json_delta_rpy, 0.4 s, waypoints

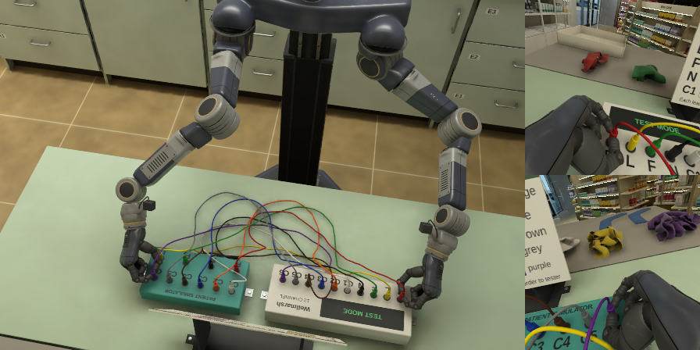R 719 -294 59, 30 65 -70, 91 -42 0, 2, tips 17 35 106, 19 58 108, 6 46 63, -10 43 55, -22 42 50. L 669 344 74, 31 -66 -68, -91 -43 0, 2, tips 19 -35 105, 19 -58 108, 6 -45 63, -10 -43 56, -22 -41 51. Base. Camera 1362 103 1427, -60 -10 -80, -18 98 1

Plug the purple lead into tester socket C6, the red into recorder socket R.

{"right": {"position": {"x": -0.1, "y": -0.3, "z": 0.3}, "rotation": {"roll": -7.3, "pitch": 3.2, "yaw": -0.2}, "grip": 0.07, "thumb": {"thumb_x": 0.0, "thumb_y": -3.1, "thumb_z": 1.1}, "index": {"index_x": -0.1, "index_y": 3.6, "index_z": 0.0}, "middle": {"middle_x": 0.0, "middle_y": -0.5, "middle_z": 2.6}, "ring": {"ring_x": -0.1, "ring_y": -0.9, "ring_z": 1.9}, "little": {"little_x": 0.2, "little_y": 0.0, "little_z": 1.5}}, "left": {"position": {"x": -0.1, "y": 0.0, "z": -0.2}, "rotation": {"roll": 5.9, "pitch": 3.0, "yaw": 0.1}, "grip": 0.06, "thumb": {"thumb_x": -0.1, "thumb_y": 2.0, "thumb_z": 0.1}, "index": {"index_x": -0.5, "index_y": -2.6, "index_z": 0.0}, "middle": {"middle_x": 0.0, "middle_y": 0.5, "middle_z": 2.0}, "ring": {"ring_x": -0.1, "ring_y": 0.4, "ring_z": 1.0}, "little": {"little_x": 0.5, "little_y": 0.5, "little_z": 0.3}}, "base": {"forward": -0.2, "left": -0.1, "turn_left": 0.0}}
